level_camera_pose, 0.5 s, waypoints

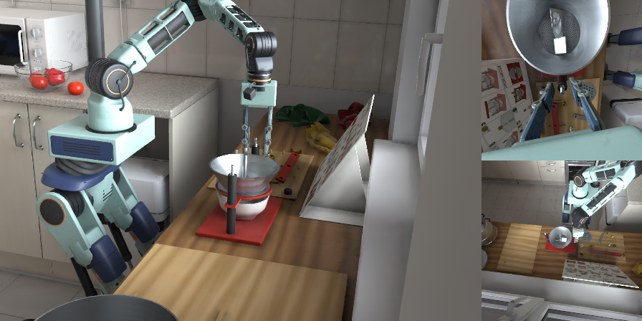R 60 493 1469, 0 100 0, -100 0 7, 38. Base. Camera 663, 1 34 94, 100 -3 0
R515623617500600500400500507038 B500500500

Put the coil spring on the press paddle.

R515611619500600500400500507038
